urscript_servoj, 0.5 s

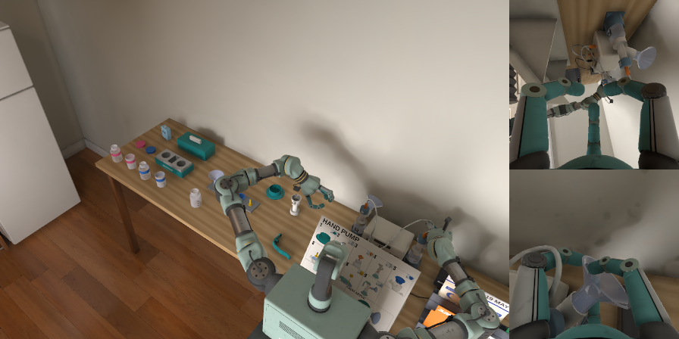R joints 83 37 -84 86 -158 56 -16, 759 -189 169, 85 15 -50, -11 -88 -45, 23, tips 0 -23 132, -3 0 131, -29 17 135. L joints 114 63 -106 96 -63 67 37, 532 237 265, 24 -72 -66, 87 46 -19, 31, tips 0 24 133, 20 -12 133, -20 -12 133. Torso joints 363. Base. Camera -574 -204 1468, 60 45 -67, 61 -79 1
servoj([1.4420, 0.6495, -1.4721, 1.5032, -2.7495, 0.9765, -0.2816]) # right
rq_move(213) # right
set_thumb([0.000, -0.023, 0.132]) # right
set_index([-0.003, 0.000, 0.131]) # right
set_middle([-0.029, 0.017, 0.135]) # right
servoj([1.9838, 1.0962, -1.8475, 1.6804, -1.0999, 1.1765, 0.6523]) # left
rq_move(199) # left
set_thumb([0.000, 0.024, 0.133]) # left
set_index([0.020, -0.012, 0.133]) # left
set_middle([-0.020, -0.012, 0.133]) # left
set_torso([0.363])
set_base([0.000, 0.000, 0.0000])

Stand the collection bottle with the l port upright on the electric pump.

servoj([1.4412, 0.6486, -1.4724, 1.5024, -2.7490, 0.9773, -0.2816]) # right
rq_move(240) # right
set_thumb([0.000, -0.017, 0.130]) # right
set_index([-0.008, -0.005, 0.126]) # right
set_middle([-0.017, 0.010, 0.129]) # right
rq_move(198) # left
set_middle([-0.021, -0.012, 0.133]) # left
set_base([0.000, 0.000, 0.0001])
